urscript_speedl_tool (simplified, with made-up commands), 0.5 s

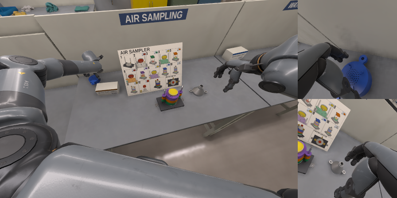R 329 317 322, 0 100 1, 2 -1 100, 70, tips 17 3 123, 28 90 124, 6 90 125, -13 40 67. L -452 545 615, 0 100 0, 93 0 -37, 96, tips 17 13 122, 29 -105 124, 6 -107 125, -13 -40 67. Base. Camera 592, 0 81 58, 100 0 0

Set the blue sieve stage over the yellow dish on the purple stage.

right: speedl(in_tool([0.000, 0.000, 0.000, 0.00, 0.00, 0.00]), a=5)
right: rq_move(68)
right: set_thumb([0.000, 0.000, 0.000])
right: set_index([0.000, 0.000, 0.000])
right: set_middle([0.000, 0.000, 0.000])
right: set_ring([0.000, 0.000, 0.000])
left: speedl(in_tool([0.000, -0.001, 0.041, 0.00, 0.00, 0.00]), a=5)
left: rq_move(0)
left: set_thumb([0.000, 0.000, 0.000])
left: set_index([0.000, 0.000, 0.000])
left: set_middle([0.000, 0.000, 0.000])
left: set_ring([0.000, 0.000, 0.000])
set_base([0.000, 0.000, 0.000])
